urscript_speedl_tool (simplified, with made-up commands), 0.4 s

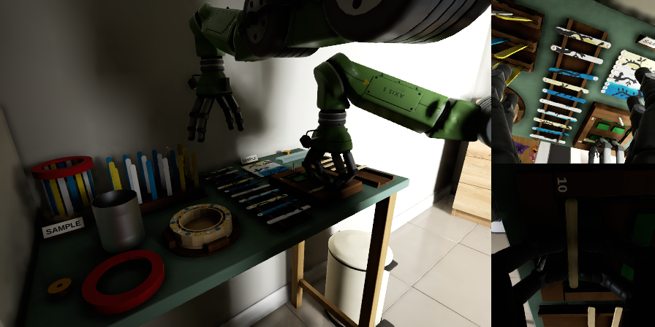R 191 258 566, 0 100 0, -55 0 83, 12, tips 18 -14 130, 18 14 131, -18 14 131, -18 -14 130. L -81 133 666, 0 100 0, 63 0 78, 126, tips 18 74 147, 18 -74 147, -18 -74 147, -18 74 147. Base. Camera 280, -1 33 95, 100 4 0

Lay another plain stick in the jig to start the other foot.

right: speedl(in_tool([-0.007, 0.001, -0.067, 0.00, 0.00, -0.02]), a=5)
right: rq_move(230)
right: set_thumb([0.000, 0.000, 0.000])
right: set_index([0.000, 0.000, 0.000])
right: set_middle([0.000, 0.000, 0.000])
right: set_ring([0.000, 0.000, 0.000])
left: speedl(in_tool([0.000, 0.000, 0.000, 0.00, 0.00, 0.00]), a=5)
left: rq_move(0)
left: set_thumb([0.000, 0.000, 0.000])
left: set_index([0.000, 0.000, 0.000])
left: set_middle([0.000, 0.000, 0.000])
left: set_ring([0.000, 0.000, 0.000])
set_base([0.000, 0.000, 0.000])
